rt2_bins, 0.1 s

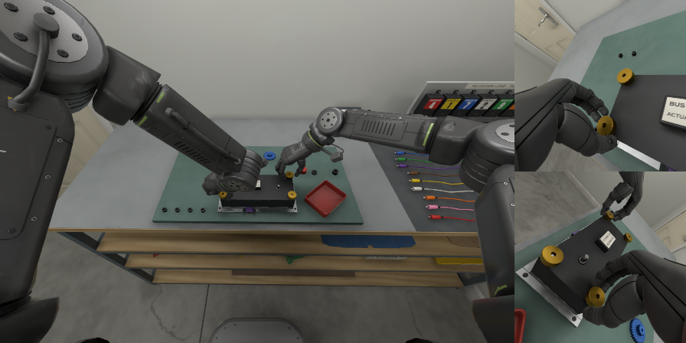R 532 -104 89, 0 -2 -100, -8 100 -2, 27, tips 13 19 105, 20 57 106, 5 59 105, -8 36 47, -18 35 43. L 459 98 91, -1 1 -100, -60 -80 0, 27, tips 12 -19 105, 20 -59 105, 5 -58 106, -8 -34 48, -18 -34 44. Base. Head 0 49. Camera 133 -3 559, 66 0 -75, 0 -100 0

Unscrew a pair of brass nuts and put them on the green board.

0 128 128 128 128 127 101 150 128 128 128 128 128 128 128 128 128 128 127 129 128 128 128 128 128 128 128 128 100 152 128 128 128 128 128 128 128 128 128 128 128 129 128 128 128 128 128 128 128 128
